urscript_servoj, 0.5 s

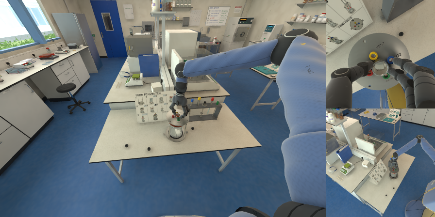R joints 108 36 -119 105 -70 10 -78, 758 -211 1042, -1 -1 -100, -57 -82 2, 43, tips 0 -30 176, 15 41 178, -15 29 179. Torso joints 813. Base. Camera 143 -18 1638, 76 -9 -65, -12 -99 0
servoj([1.8878, 0.6214, -2.0781, 1.8262, -1.2173, 0.1688, -1.3674])
rq_move(184)
set_thumb([0.000, -0.030, 0.176])
set_index([0.015, 0.041, 0.178])
set_middle([-0.015, 0.029, 0.179])
set_torso([0.813])
set_base([0.000, 0.000, 0.0000])

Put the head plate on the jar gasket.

servoj([1.8790, 0.5827, -2.0887, 1.8043, -1.2455, 0.1720, -1.3589])
rq_move(209)
set_thumb([0.000, -0.005, 0.166])
set_index([0.015, 0.026, 0.175])
set_middle([-0.015, 0.003, 0.169])
set_base([0.000, 0.000, -0.0005])
